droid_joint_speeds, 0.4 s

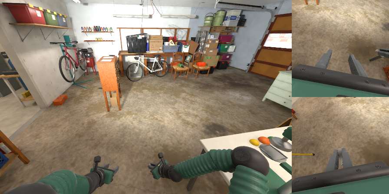R joints 50 58 51 132 15 -26 108, 516 -123 732, 58 33 -74, 50 -87 0, 13. L joints -22 20 -22 140 134 28 31, 502 123 827, 62 -25 -74, -38 -92 0, 54. Torso joints 514. Base. Head -10 30. Camera 122 -17 1526, 85 -15 -50, -17 -98 0

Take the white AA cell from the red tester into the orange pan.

[0.00, 0.00, 0.00, 0.00, 0.00, 0.00, 0.00, 1.00, 0.00, 0.00, 0.00, 0.00, 0.00, 0.00, 0.00, 0.51, 0.000, 0.313, 0.000, -0.008, 0.00, 0.00]
